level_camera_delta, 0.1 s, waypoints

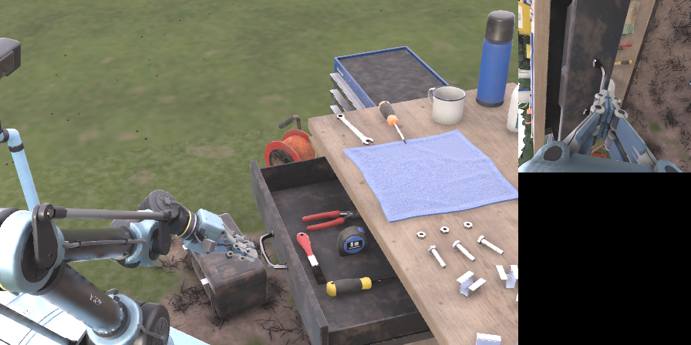R -95 1031 1217, 75 64 19, -62 77 -14, 0. Camera 1849, -4 55 83, 100 7 0

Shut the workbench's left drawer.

R538503509499500504500
